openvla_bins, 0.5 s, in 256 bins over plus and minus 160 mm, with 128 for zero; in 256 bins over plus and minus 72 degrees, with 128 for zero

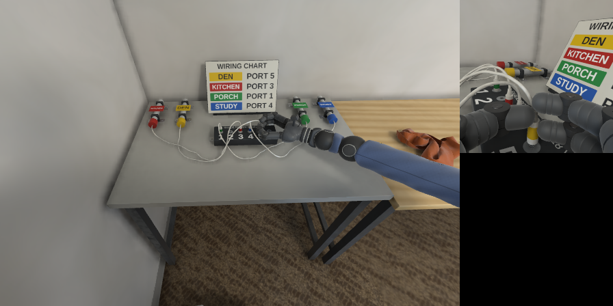R 124 -125 862, -88 -29 37, 47 -67 57, 0, tips 0 -13 158, 15 5 160, -15 12 160. Camera 621, 0 -68 -73

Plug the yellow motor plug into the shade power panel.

129 132 133 128 128 128 0 128 133 125 128 124 126 128 124 126
